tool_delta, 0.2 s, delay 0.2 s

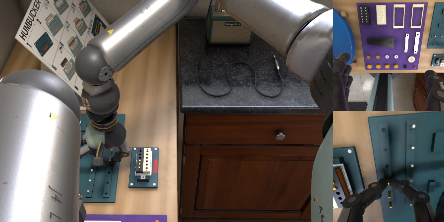R -148 745 496, -5 100 1, -100 -5 2, 2, tips 0 -11 145, 23 102 130, 0 9 147, -23 99 133. L -156 513 194, 0 100 0, 10 0 100, 126, tips 0 76 145, 23 -74 147, 0 -74 147, -23 -74 147. Base. Camera 769, 0 75 66, 100 0 0

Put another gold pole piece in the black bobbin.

R501489466500500500498t500504498i500489509m500493497r500494505 L500500500500500500500 B500500500
